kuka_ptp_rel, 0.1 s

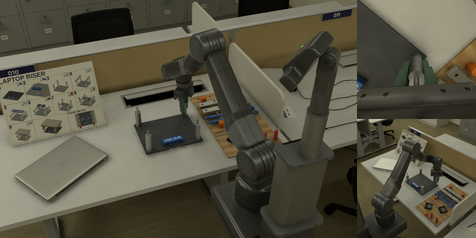R joints -12 55 68 0 57 147, 662 56 61, 0 0 -100, 71 -71 0, 25. Torso joints 454. Base. Camera -843 581 1213, 75 -25 -61, -33 -94 -2

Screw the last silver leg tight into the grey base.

PTP_REL {A1 0.04, A2 0.00, A3 -0.09, A4 0.00, A5 0.09, A6 0.15}
GRIP(37.1)
